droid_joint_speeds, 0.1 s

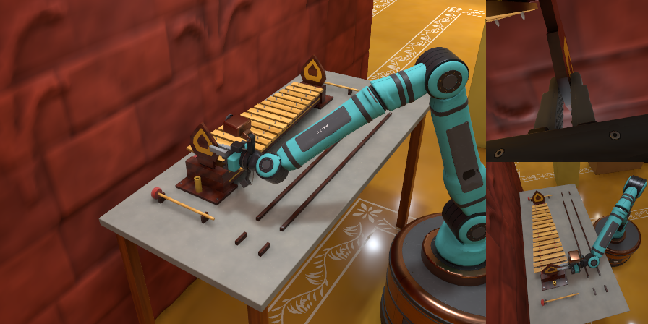R joints -11 15 109 -122 52 135, 921 23 936, 87 -50 0, 50 87 0, 10. Base. Camera 643 1367 1800, 11 -82 -56, -99 -10 -5

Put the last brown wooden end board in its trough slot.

[0.00, 0.07, 0.06, -0.08, 0.07, 0.14, 1.00, 0.000, 0.000, 0.00]
